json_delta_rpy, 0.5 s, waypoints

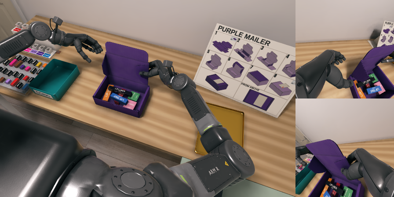R 530 -52 147, -13 87 -47, 99 15 0, 2, tips 14 40 123, 18 57 125, 5 56 124, -13 53 121, -28 55 109. L 531 177 172, -14 -71 -69, -99 7 12, 71, tips 15 -5 124, 21 -92 126, 4 -90 126, -13 -90 122, -28 -92 108. Base. Camera 9 -253 754, 54 18 -83, 33 -94 2

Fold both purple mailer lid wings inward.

{"right": {"position": {"x": -0.3, "y": 0.7, "z": -0.7}, "rotation": {"roll": -0.1, "pitch": 0.1, "yaw": 0.0}, "grip": 0.00, "thumb": {"thumb_x": 4.4, "thumb_y": 28.9, "thumb_z": -14.9}, "index": {"index_x": 2.1, "index_y": -19.2, "index_z": -8.2}, "middle": {"middle_x": -0.3, "middle_y": -4.3, "middle_z": -2.3}, "ring": {"ring_x": 1.3, "ring_y": -5.2, "ring_z": -2.3}, "little": {"little_x": 0.0, "little_y": -0.1, "little_z": 0.0}}, "left": {"position": {"x": -20.8, "y": -13.4, "z": -22.1}, "rotation": {"roll": 6.0, "pitch": 2.5, "yaw": -1.1}, "grip": 0.92, "thumb": {"thumb_x": 0.0, "thumb_y": 8.8, "thumb_z": 0.0}, "index": {"index_x": 0.0, "index_y": -6.2, "index_z": -0.1}, "middle": {"middle_x": 0.0, "middle_y": -7.8, "middle_z": 0.0}, "ring": {"ring_x": 0.0, "ring_y": -8.3, "ring_z": -0.1}, "little": {"little_x": -0.1, "little_y": -6.9, "little_z": -3.0}}, "base": {"forward": -0.1, "left": 0.0, "turn_left": 0.0}}
